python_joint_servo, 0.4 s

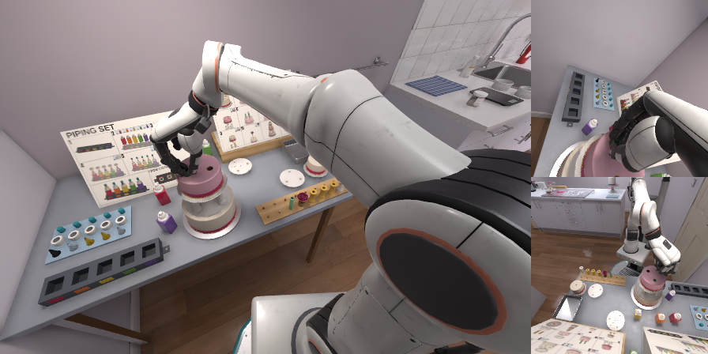R joints -29 -2 99 13 73 -83, 441 356 1073, 1 2 -100, 15 99 2, 5, tips 21 52 176, 33 77 178, 8 79 177, -14 61 79, -31 60 72. Torso joints 392. Base. Camera 21 154 1459, 70 -3 -72, -5 -100 0
arm.servo_j([-0.511, -0.043, 1.724, 0.232, 1.280, -1.451])
arm.gripper.move(0.005)
arm.move_thumb(0.021, 0.052, 0.176)
arm.move_index(0.033, 0.077, 0.178)
arm.move_middle(0.008, 0.079, 0.177)
arm.move_ring(-0.014, 0.061, 0.079)
arm.move_little(-0.031, 0.060, 0.072)
torso.move(0.392)
base.move(0.000, 0.000, 0.000)

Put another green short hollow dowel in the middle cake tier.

arm.gripper.move(0.011)
arm.move_thumb(0.021, 0.049, 0.176)
arm.move_index(0.034, 0.081, 0.178)
arm.move_middle(0.008, 0.082, 0.177)
arm.move_little(-0.030, 0.059, 0.072)
